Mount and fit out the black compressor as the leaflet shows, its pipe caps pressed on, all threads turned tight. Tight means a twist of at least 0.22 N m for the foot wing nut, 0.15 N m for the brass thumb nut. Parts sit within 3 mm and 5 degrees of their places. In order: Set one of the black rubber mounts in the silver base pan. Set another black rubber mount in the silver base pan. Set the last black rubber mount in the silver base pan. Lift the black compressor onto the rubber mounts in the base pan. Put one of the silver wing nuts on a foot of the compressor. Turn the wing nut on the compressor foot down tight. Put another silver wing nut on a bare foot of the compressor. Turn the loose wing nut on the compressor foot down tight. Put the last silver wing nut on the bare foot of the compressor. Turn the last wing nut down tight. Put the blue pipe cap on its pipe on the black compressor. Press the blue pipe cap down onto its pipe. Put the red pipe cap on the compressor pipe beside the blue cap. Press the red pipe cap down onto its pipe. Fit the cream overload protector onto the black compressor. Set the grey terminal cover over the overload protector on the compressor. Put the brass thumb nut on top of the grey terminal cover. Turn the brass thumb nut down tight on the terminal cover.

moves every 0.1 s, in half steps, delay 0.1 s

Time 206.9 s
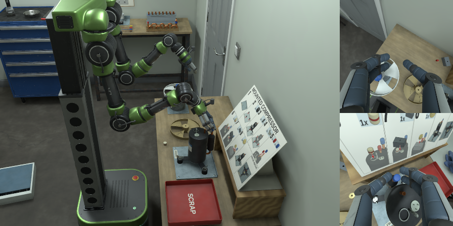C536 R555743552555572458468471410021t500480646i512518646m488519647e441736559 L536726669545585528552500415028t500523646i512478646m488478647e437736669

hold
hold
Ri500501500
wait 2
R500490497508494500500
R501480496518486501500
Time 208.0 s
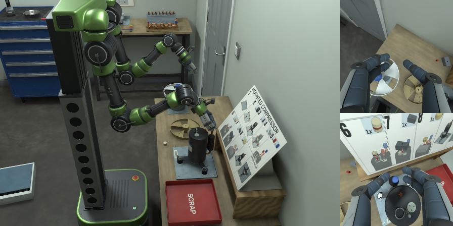C536 R555739550560578480482489402026t500477646i512521647m488521647e444736556 L536726669545585528552500415028t500523646i512478646m488478647e437736669

R487494464537470496500
R490500469534472496500
R494502480524480498500
R497504492
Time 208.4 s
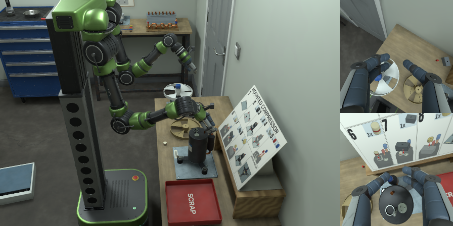C536 R554738545563577506498509400026t500477646i512521647m488521647e446735552 L536726669545585528552500415028t500523646i512478646m488478647e437736669

R497506500
R497508503
R497510503
R499510501
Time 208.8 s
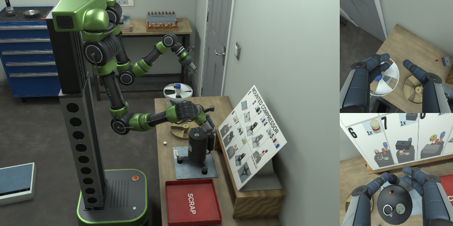C536 R554740545563577508499511401026t500477646i512521647m488521647e446735552 L536726669545585528552500415028t500523646i512478646m488478647e437736669

R500512503
R501512501
R503518503t500501500
R503522503t500501500
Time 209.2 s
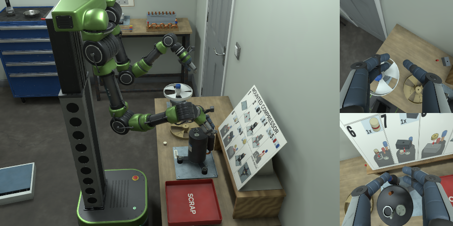C536 R554741545564577508499511401026t500477646i512521647m488521647e445735552 L536726669545585528552500415028t500523646i512478646m488478647e437736669

R503524503
R503526503
R503526500
Rt500499501
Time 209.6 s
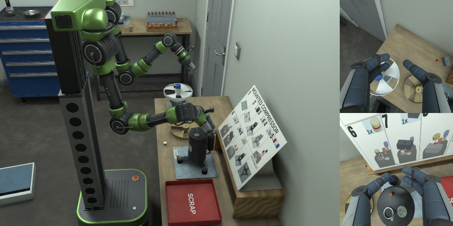C536 R555741546564576509500512401024t500480644i512521647m488521647e445735552 L536726670545585528552500415028t500523646i512478646m488478647e437736669

R500516497t500498501
R496506496
R494498495t500498502
R493488496t500498502
R493484496
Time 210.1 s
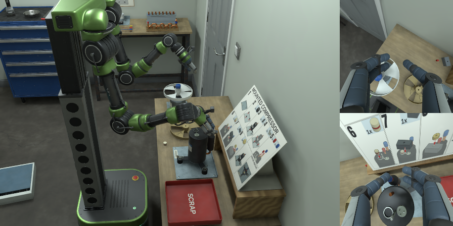C536 R554741545564577508499512401026t500477646i512521647m488521647e446735552 L537727669545585528552500415028t500523646i512478646m488478647e437736669

R494482500496502502500
R498484509487510502500t500501500
R501488520476518502500t500501499
R505494532468526503500
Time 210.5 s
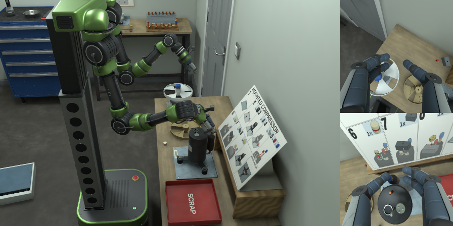C536 R554739545563578504496508400026t500477646i512521647m488521647e446735552 L536726669545585528552500415028t500523646i512478646m488478647e437736669

R509500538465528503500
R506510535463530501500
R502520527463530501500
R498526517466528501500
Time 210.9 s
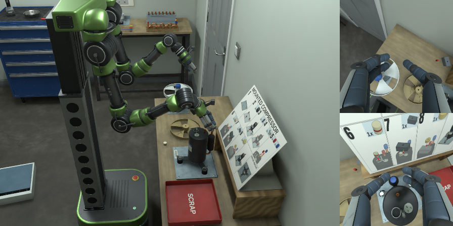C536 R556739550559577477480487403026t500478645i512521647m488521647e444736557 L536726669545585528552500415028t500523646i512478646m488478647e437736669

R496526510472524501500
R496518504480514501500
R497508503
R497500500497502500500
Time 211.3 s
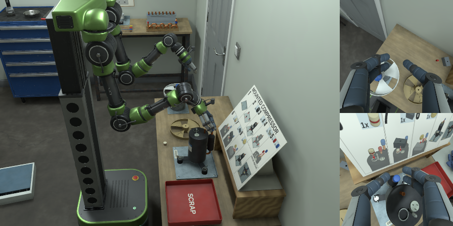C536 R555743552555573458468472409026t500478645i512521647m488521647e442736559 L536726669545585528552500415028t500523646i512478646m488478647e437736669

hold
R497498500
hold
R499494499504496498500
R500486497513490498500
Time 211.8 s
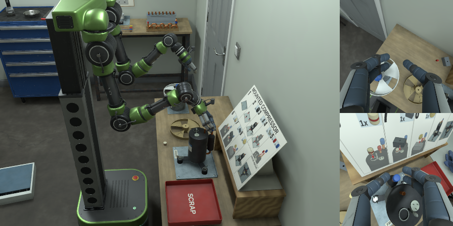C536 R555743552554573458468471410026t500478645i512521647m488521647e442736558 L536726669545585528552500415028t500523646i512478646m488478647e437736669

R500476492523482496500
R498468487531476496500
R494472480535472497500
R487480469535470497500
